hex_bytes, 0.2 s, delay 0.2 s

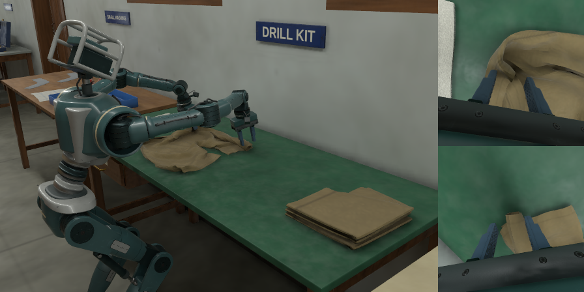R 103 669 1844, 16 98 11, -90 19 -39, 46. L -160 676 2111, 20 97 15, 59 1 -81, 48. Base. Camera 1519, -1 35 94, 100 4 0

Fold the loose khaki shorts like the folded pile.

7FF81384E7FA7E98139457F580083380080080097B800800800
